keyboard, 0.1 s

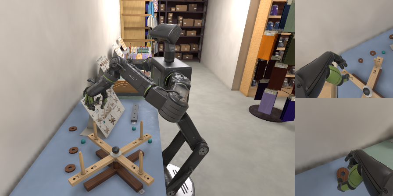R -546 721 1562, -35 87 -34, -70 0 71, 40, tips 15 9 116, 15 84 117, 6 43 75, -10 40 66, -22 39 60. L -221 400 767, 0 100 -1, 97 0 24, 22, tips 15 -28 124, 24 -66 125, 6 -66 125, -10 -41 66, -21 -39 60. Base. Camera 772, 1 42 91, 100 -1 0

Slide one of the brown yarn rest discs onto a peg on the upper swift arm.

R> d1 f9 w1
